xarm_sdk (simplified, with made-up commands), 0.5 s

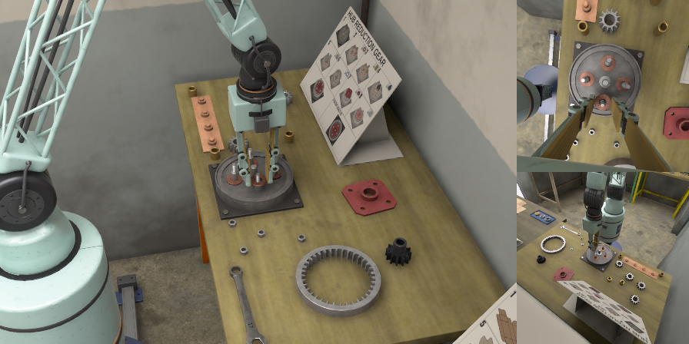R 155 -526 886, 0 0 -100, 0 -100 0, 41. Camera -1043 -289 1938, 74 -15 -65, -21 -98 -1
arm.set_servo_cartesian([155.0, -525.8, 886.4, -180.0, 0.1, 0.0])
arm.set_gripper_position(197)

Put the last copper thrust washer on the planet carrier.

arm.set_servo_cartesian([154.3, -525.2, 874.0, -180.0, 0.1, 0.0])
arm.set_gripper_position(188)
